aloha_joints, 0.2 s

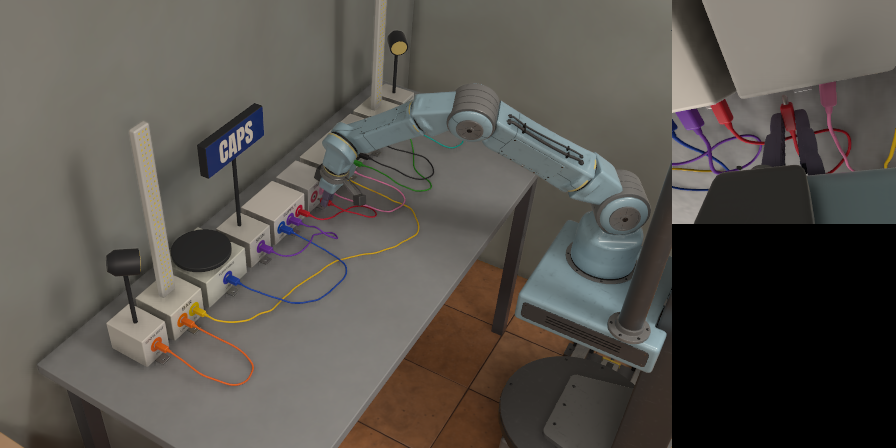R joints -30 54 -19 74 4 48 -4, 700 215 48, 25 1 -97, 1 -100 0, 12. Torso joints 465. Base. Camera -159 1543 1286, 41 -65 -64, -84 -54 1
[-0.522, 0.936, -0.330, 1.289, 0.062, 0.834, -0.065, 0.16, 0.465, 0.000, 0.000, 0.000]

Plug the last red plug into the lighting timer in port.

[-0.522, 0.936, -0.330, 1.290, 0.063, 0.833, -0.065, 0.00, 0.465, 0.000, 0.000, 0.000]
